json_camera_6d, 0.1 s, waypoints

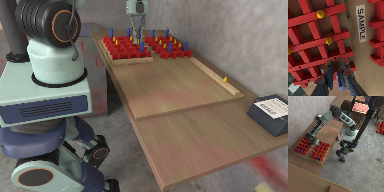R -31 -293 932, 2 93 36, 93 -15 34, 13. Base. Camera 1273, 10 -80 -59
{"arm": {"position": [-0.031, -0.293, 0.932], "rotation": [-0.376, -0.326, 0.868, 0.927, -0.152, 0.344], "gripper": 0.013}, "base": [0.000, 0.000, 0.000]}

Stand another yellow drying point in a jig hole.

{"arm": {"position": [-0.031, -0.288, 0.934], "rotation": [-0.376, -0.331, 0.866, 0.927, -0.153, 0.344], "gripper": 0.000}, "base": [0.000, 0.000, 0.000]}
